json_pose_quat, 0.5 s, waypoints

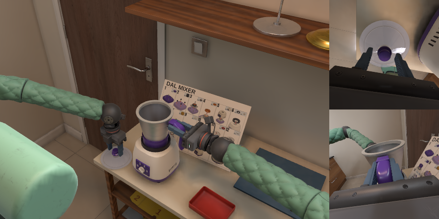R 697 109 288, -1 100 0, 100 1 0, 29. L 618 376 52, 0 0 -100, 3 -100 0, 56. Base. Camera -12 -413 1039, 62 50 -61, 63 -78 0
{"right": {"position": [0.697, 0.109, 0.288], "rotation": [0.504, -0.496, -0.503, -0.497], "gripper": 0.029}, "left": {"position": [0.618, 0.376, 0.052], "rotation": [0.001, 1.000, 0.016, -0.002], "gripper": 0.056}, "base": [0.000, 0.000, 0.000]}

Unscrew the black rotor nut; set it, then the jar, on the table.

{"right": {"position": [0.697, 0.109, 0.289], "gripper": 0.000}, "left": {"position": [0.619, 0.374, 0.164], "rotation": [-0.001, 0.955, -0.297, -0.002], "gripper": 0.042}}
